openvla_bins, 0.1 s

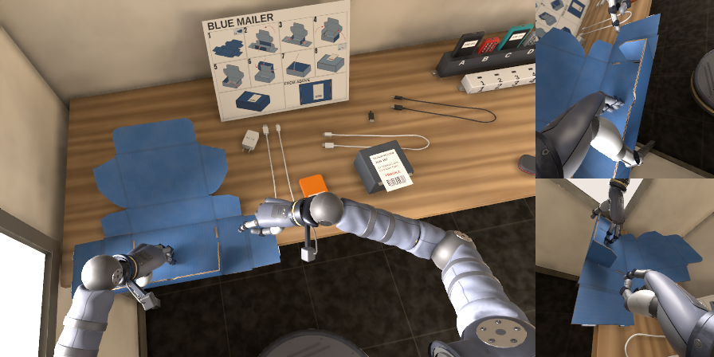R -6 135 970, -15 42 89, -97 -25 -5, 0, tips 32 78 94, 29 110 121, 5 40 64, -10 38 59, -22 38 55. L -282 248 937, -15 60 78, -55 61 -57, 96, tips 15 8 123, 21 -106 124, 4 -106 125, -12 -107 122, -28 -103 103. Base. Camera 1777, -1 -45 -89

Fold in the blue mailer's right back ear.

131 116 142 132 112 136 0 128 128 128 128 128 128 128 128 128 128 128 128 128 128 128 128 128 128 128 128 128 255 128 128 128 128 128 128 128 128 128 128 128 128 128 128 128 128 128 128
